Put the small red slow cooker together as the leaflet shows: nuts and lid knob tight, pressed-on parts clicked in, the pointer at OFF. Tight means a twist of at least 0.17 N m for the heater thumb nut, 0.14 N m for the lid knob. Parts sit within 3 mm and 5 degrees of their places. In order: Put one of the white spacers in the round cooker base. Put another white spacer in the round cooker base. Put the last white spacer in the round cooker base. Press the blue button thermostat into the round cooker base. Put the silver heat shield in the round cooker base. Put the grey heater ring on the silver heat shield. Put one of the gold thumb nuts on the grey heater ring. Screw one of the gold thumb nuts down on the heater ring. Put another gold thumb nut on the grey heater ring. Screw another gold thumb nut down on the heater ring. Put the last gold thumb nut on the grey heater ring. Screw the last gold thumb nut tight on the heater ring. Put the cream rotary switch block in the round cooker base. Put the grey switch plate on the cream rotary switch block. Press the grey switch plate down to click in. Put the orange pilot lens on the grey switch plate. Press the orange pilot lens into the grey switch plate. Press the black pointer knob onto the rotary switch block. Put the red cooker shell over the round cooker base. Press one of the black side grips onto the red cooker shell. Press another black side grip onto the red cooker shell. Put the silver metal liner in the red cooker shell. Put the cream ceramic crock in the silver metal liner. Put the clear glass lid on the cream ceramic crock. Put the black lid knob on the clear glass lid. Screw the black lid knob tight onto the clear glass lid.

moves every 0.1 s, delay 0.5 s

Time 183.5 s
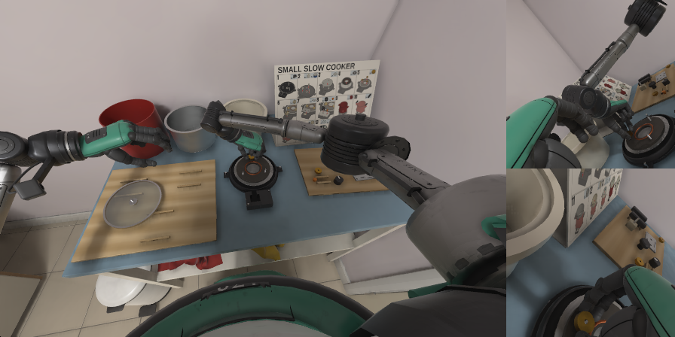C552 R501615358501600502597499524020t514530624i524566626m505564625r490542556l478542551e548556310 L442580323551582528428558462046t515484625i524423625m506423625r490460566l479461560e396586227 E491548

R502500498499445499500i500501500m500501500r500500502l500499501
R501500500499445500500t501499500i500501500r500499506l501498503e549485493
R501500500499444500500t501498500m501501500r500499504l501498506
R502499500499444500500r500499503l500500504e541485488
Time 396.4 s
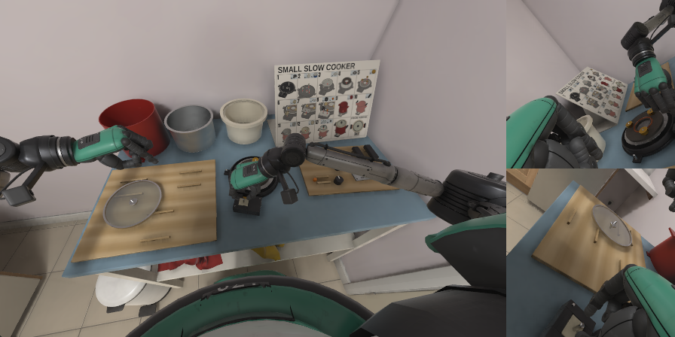C552 R495611313494600502400494499009t515530624i515564625m507544574r490540566l479538559e601567286 L438582320550582526427557462000t521456580i518452624m506457574r490460566l478461560e391580222 E491548

Rt500491502i499511502
Rt500477503i499525502
Rt500466499i500534498
Rt501468497i501528496
Ri501516496
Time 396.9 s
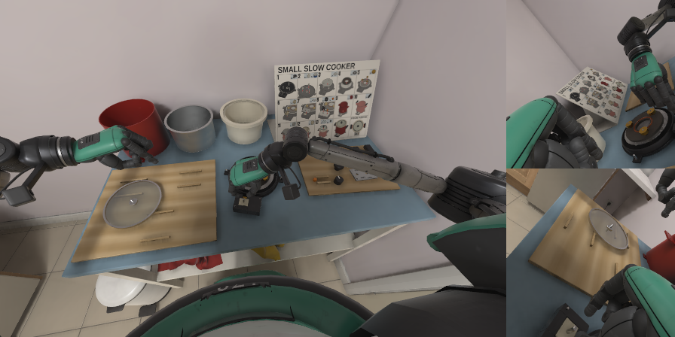C552 R495608313494600502400494499009t515530624i515564625m507544574r490540566l479539560e601567287 L438582320550582526427557462000t521456580i518452624m506457574r490460566l478461560e391580222 E491548

hold
hold
hold
hold
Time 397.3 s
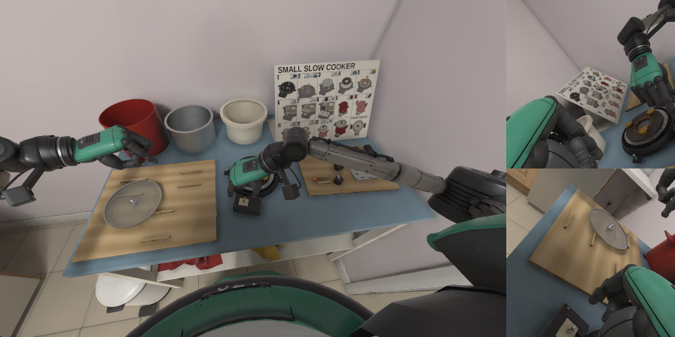C552 R495608313494600502400494499052t515502626i514595627m506544574r490540566l479539560e601567287 L438582320550582526427557462000t521456580i518452624m506457574r490460566l478461560e391580222 E491548

R503489501499501500500t500507501i500497501
R509481503499503500500t500513501i500491501
R525486507500509499500t500514500i500488501
R541496511500514499500t500512495i500491500e533477478
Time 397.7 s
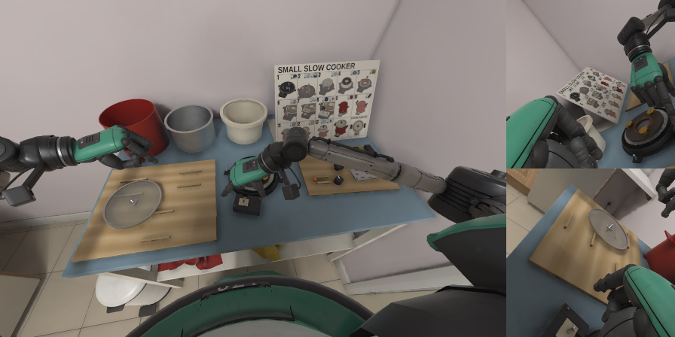C552 R495608313494600502400494499071t515488623i515604624m506544574r490540566l479539560e601567287 L438582320550582526427557462000t521456580i518452624m506457574r490460566l478461560e391580222 E491548

R549501514499517500500t500509493i500495498e536472471
R550502515499518500500t499504494i500494490
R549502515499519499500t499503495i500497494
R549503514499518499500t500502496i500497492
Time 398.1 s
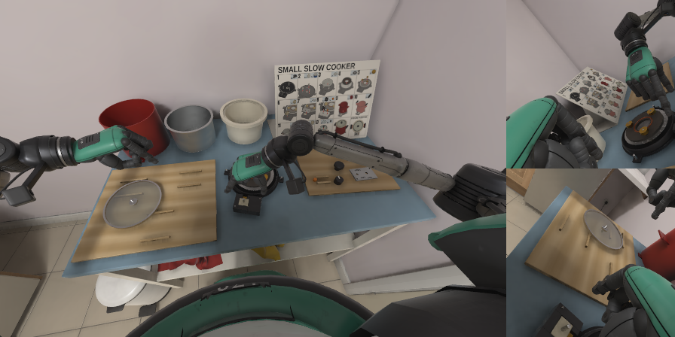C552 R501603315495600502400495506054t516500624i515594627m506544574r490540566l479539560e605563285 L438582320550582526427557462000t521456580i518452624m506457574r490460566l478461560e391580222 E491548

R549503515500518499500t500503498i500499501
R550503515500518499500t500506498i500494500m500500498r500500498l500500498
R550502514499518499500t499499499i500499497m500500501r500499500l501500500
R550502515499518499500t500498499m500500501r500500501l500500501
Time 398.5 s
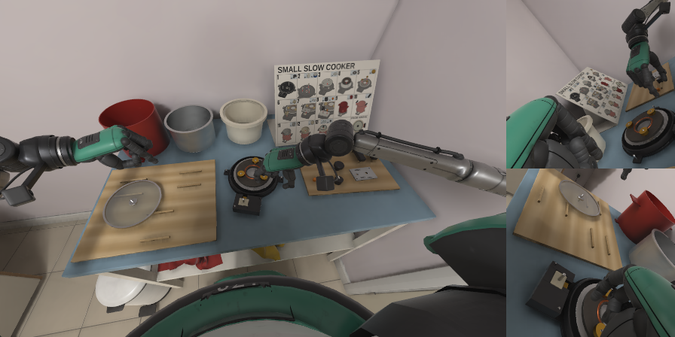C552 R522604321495600502405495532040t515509617i515585619m506544574r490540566l479539560e619551272 L438582320550582526427557462000t521456580i518452624m506457574r490460566l478461560e391580222 E491548

R549502515499518499500r500500501l500500501
R549502515499519499500
R550503515499519499500
R550503515500518499500
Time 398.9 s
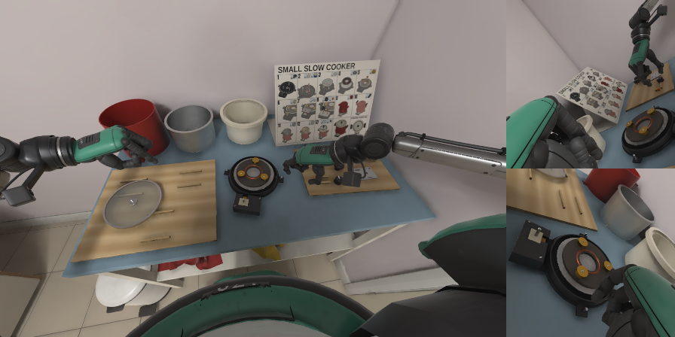C552 R544605327496600503418496557033t515514614i515581618m507544573r490540565l479539559e626536260 L438582320550582526427557462000t521456580i518452624m506457574r490460566l478461560e391580222 E491548

R550502515500518499500
R550502515499518499500
R550502514499518499500e500496494
R549502514500518499500
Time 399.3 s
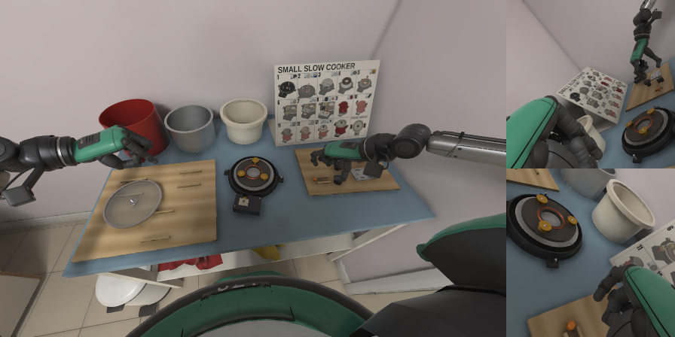C552 R565605334498600502437497577037t515511614i515583615m506544574r490540566l478539560e628526252 L438582320550582526427557462000t521456580i518452624m506457574r490460566l478461560e391580222 E491548

R547502515500518499500
R544503513499516499500
R534501510500512499500
R523500507500509499500
